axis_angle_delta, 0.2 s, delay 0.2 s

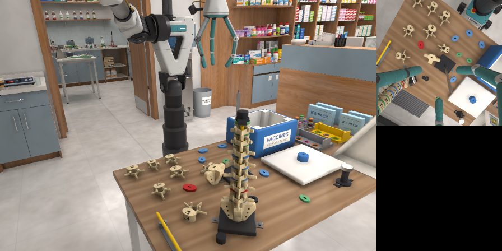R 549 -142 445, 0 -1 -100, 0 100 -1, 72, tips 0 -43 200, 37 21 200, -37 21 200. Base. Camera 1234 -707 566, -78 51 -36, 56 83 -3

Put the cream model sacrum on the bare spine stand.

position: -0.1 -0.9 -0.1; rotation: 1.00 -0.06 -0.05 0.5; gripper: 7.2; index: 0.1 0.1 0.0; middle: -0.1 0.1 0.0
base: 0.0 -0.2 0.0
